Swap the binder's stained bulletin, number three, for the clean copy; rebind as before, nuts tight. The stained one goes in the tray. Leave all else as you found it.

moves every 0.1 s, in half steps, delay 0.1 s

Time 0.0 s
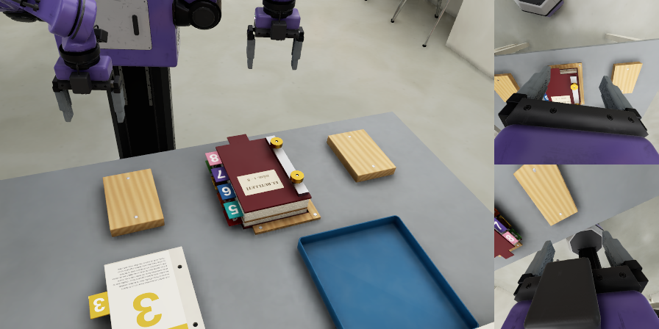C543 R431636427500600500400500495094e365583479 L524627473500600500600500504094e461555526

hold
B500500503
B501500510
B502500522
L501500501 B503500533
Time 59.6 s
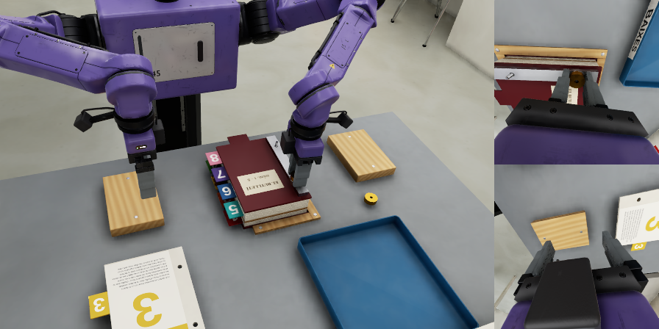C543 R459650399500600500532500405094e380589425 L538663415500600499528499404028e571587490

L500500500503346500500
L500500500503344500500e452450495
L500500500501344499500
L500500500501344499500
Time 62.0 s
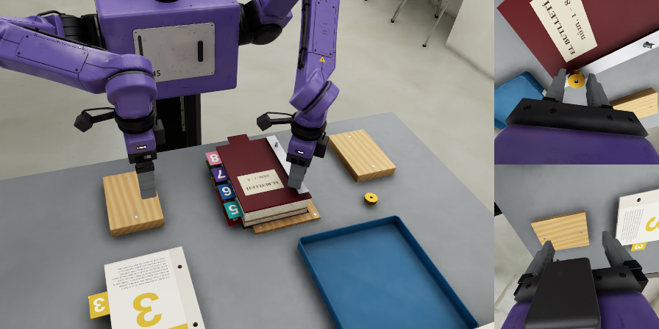C543 R459650399500600500532500405094e380589425 L539663415500600500543500590040e542566487

L500500500500654500500
L501500499499654501500
L501500499499654501500e571546507
L500500500499654501500
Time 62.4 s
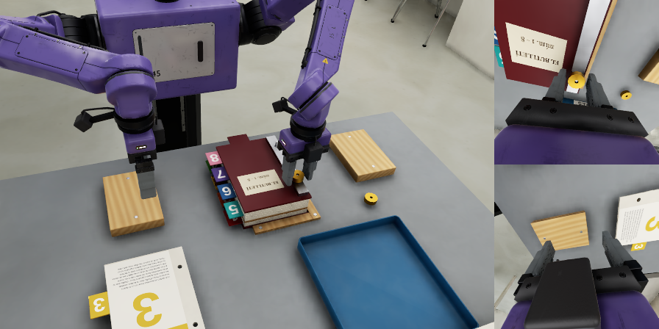C543 R459650398500600500532500405094e380589425 L539663415500600500596500530040e554571489

L500498500500654500500
L500500500500654500500e557552505
L500500500500656500500
L500500500499656501500
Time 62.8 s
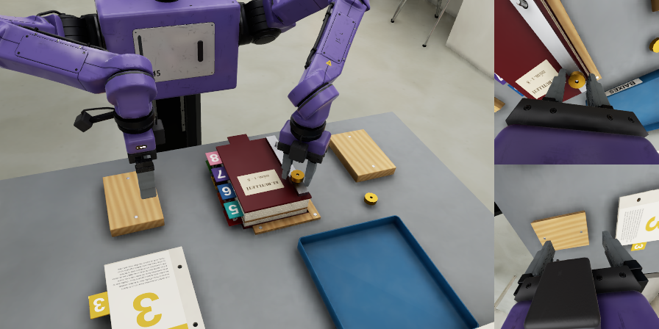C543 R459650399500600500532500405094e380589425 L538663415500600500586500450040e563578489

L503500500499656501500e544552503
L501500501499654501500
L501500501500654500500e535552501
L500500500500654500500
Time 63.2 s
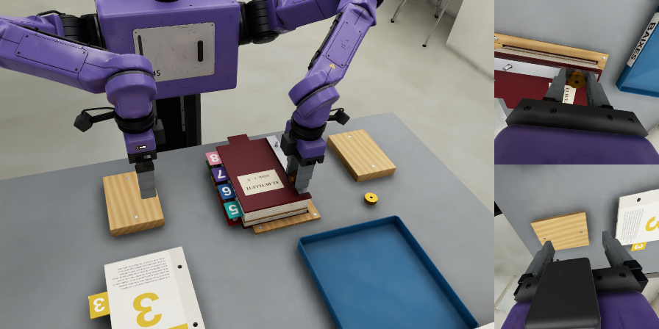C543 R459650399500600500532500405094e380589425 L539663415500600500521500402040e570586489

L500500500500656500500
L500500500499656501500e525548500
L500500500499656501500
L500500500499654501500
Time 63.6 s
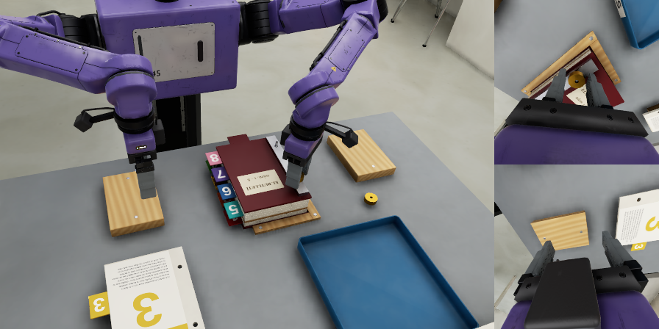C543 R459650398500600500532500405094e380589425 L538663415500600500442500418040e575594489

L500500500499654501500e518546498
L500500500499654501500
L500500500500656500500
L500500500500656500500e511544494
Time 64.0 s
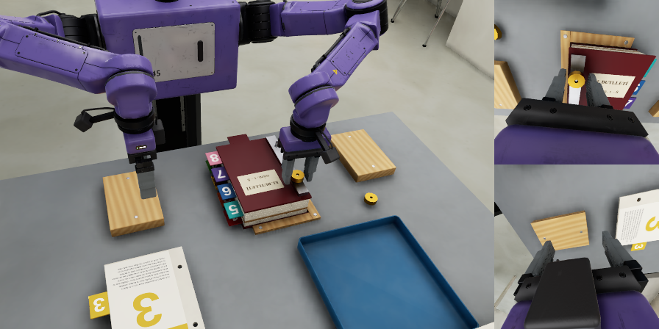C543 R459650399500600500532500405094e380589425 L538663415500600500401500487040e578601489

L500500500499656501500
L500500500499648501500
L503500500499608501500
L500500500500556500460
